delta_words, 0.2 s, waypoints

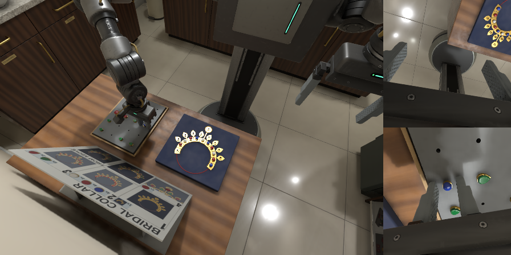R -173 647 404, 0 100 0, -90 0 44, 27. L 294 297 234, 0 100 0, -93 0 37, 110. Base. Camera 679, 2 85 52, 100 -3 0

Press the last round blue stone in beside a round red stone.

R right 0 close 27 L right 0 B500500500
